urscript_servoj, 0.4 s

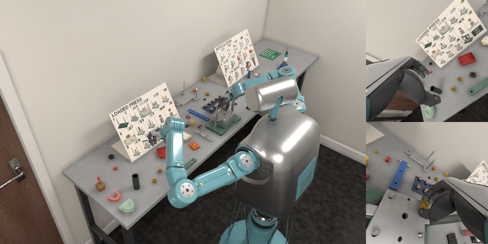R joints 105 60 -109 116 49 -72 87, 523 -309 88, 0 -1 -100, 93 -37 0, 20, tips 15 30 124, 24 65 125, 5 65 125. L joints 132 81 -93 124 86 -85 44, 430 351 297, 0 -1 -100, -100 -1 0, 63, tips 15 -7 125, 21 -85 125, 4 -86 125. Torso joints 288. Base. Camera -389 1125 1388, 50 -57 -64, -75 -66 0
servoj([1.8358, 1.0497, -1.9075, 2.0189, 0.8614, -1.2549, 1.5254]) # right
rq_move(201) # right
set_thumb([0.015, 0.030, 0.124]) # right
set_index([0.024, 0.065, 0.125]) # right
set_middle([0.005, 0.065, 0.125]) # right
servoj([2.3035, 1.4183, -1.6207, 2.1663, 1.5033, -1.4883, 0.7618]) # left
rq_move(86) # left
set_thumb([0.015, -0.007, 0.125]) # left
set_index([0.021, -0.085, 0.125]) # left
set_middle([0.004, -0.086, 0.125]) # left
set_torso([0.288])
set_base([0.000, 0.000, 0.0000])

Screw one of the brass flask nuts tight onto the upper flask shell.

servoj([1.8587, 1.1423, -1.9269, 2.0111, 0.9214, -1.0136, 1.1760]) # right
rq_move(254) # right
set_thumb([0.018, 0.052, 0.116]) # right
set_index([0.022, 0.055, 0.122]) # right
set_middle([0.006, 0.054, 0.121]) # right
servoj([2.3063, 1.4178, -1.6186, 2.1648, 1.5052, -1.4917, 0.7604]) # left
set_thumb([0.015, -0.008, 0.125]) # left
set_index([0.021, -0.086, 0.125]) # left
set_torso([0.287])
